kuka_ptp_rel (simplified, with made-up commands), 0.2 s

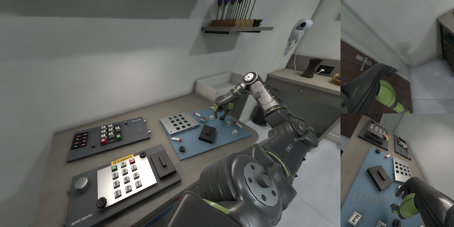R joints 116 117 -90 69 108 -100 -75, 167 -672 75, 0 1 -100, 84 55 1, 12, tips 15 28 124, 15 65 125, 6 43 74, -10 40 66, -22 38 59. L joints 16 87 22 110 88 -92 19, 383 444 227, 0 0 -100, -100 0 0, 96, tips 15 12 123, 21 -106 124, 4 -106 125, -13 -107 122, -28 -104 102. Torso joints 290. Base. Head -54 35. Camera 70 -72 476, 48 -66 -58, -81 -58 0

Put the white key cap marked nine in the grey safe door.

R: PTP_REL {A1 0.19, A2 -0.72, A3 2.19, A4 -8.67, A5 -2.90, A6 -3.05, A7 -6.03}
R: GRIP(12.0)
L: PTP_REL {A1 -0.02, A2 0.23, A3 -0.12, A4 -0.11, A5 0.16, A6 0.19, A7 -0.01}
